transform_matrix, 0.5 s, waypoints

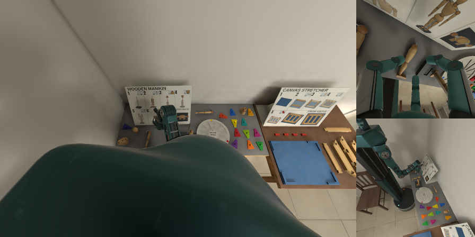R 331 205 882, 12 -18 -98, 36 -91 21, 56, tips 0 -36 153, 31 18 153, -32 18 152. Base. Head 23 64. Camera 88 25 1620, 41 18 -90, 39 -92 0
matrix: 0.926 0.357 0.121 0.331 0.374 -0.910 -0.176 0.205 0.047 0.209 -0.977 0.882; gripper: 0.056; thumb: 0.000 -0.036 0.153; index: 0.031 0.018 0.153; middle: -0.032 0.018 0.152
base: 0.000 0.000 0.000
head: 0.404 1.109

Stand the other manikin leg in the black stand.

matrix: 0.921 0.379 0.095 0.334 0.389 -0.909 -0.150 0.196 0.029 0.175 -0.984 0.819; gripper: 0.055; index: 0.031 0.018 0.152
